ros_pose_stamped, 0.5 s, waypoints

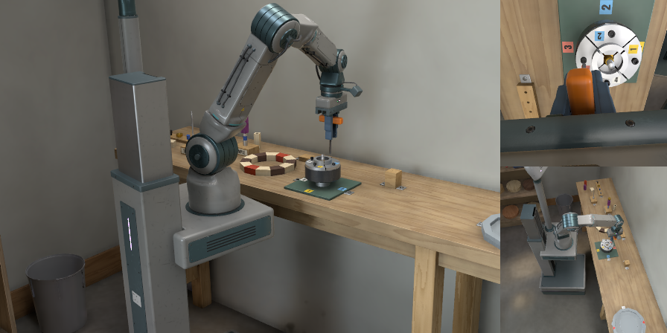R 461 -47 157, -1 1 -100, -96 -28 1, 17. Base. Camera -892 -1448 720, 57 76 -32, 79 -61 -4
pose: {position: {x: 0.4613, y: -0.0473, z: 0.1569}, orientation: {x: 0.800, y: -0.600, z: -0.006, w: 0.000}}
gripper: {position: 0.0173}
base: {forward: 0.0000, left: 0.0000, turn_left: 0.000}

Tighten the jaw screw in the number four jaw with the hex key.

pose: {position: {x: 0.4491, y: -0.0395, z: 0.1594}, orientation: {x: 0.992, y: -0.130, z: -0.005, w: -0.005}}
gripper: {position: 0.0000}
